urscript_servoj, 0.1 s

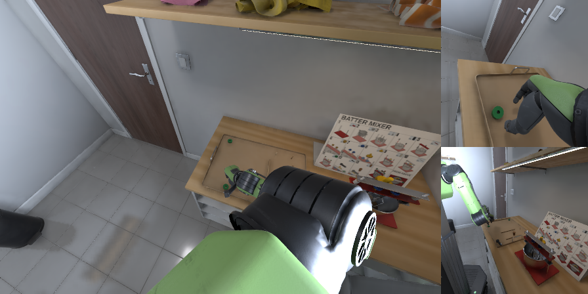R joints -34 31 129 -63 44, 307 -284 59, 0 0 -100, 94 -33 0, 26, tips 15 18 124, 15 75 125, 7 43 74, -10 40 66. Torso joints 792. Base. Head -41 53. Camera 107 -49 739, 46 -40 -80, -65 -76 0
servoj([-0.5948, 0.5329, 2.2566, -1.0959, 0.7710])
rq_move(185)
set_thumb([0.015, 0.018, 0.124])
set_index([0.015, 0.075, 0.125])
set_middle([0.007, 0.043, 0.074])
set_ring([-0.010, 0.040, 0.066])
set_torso([0.792])
set_base([0.000, 0.000, 0.0000])
set_head([-0.7128, 0.9192])

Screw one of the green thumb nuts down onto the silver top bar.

servoj([-0.5968, 0.5333, 2.2572, -1.0938, 0.7719])
rq_move(186)
set_index([0.015, 0.076, 0.125])
set_ring([-0.010, 0.040, 0.067])
set_base([0.000, 0.000, 0.0450])
set_head([-0.7114, 0.9193])
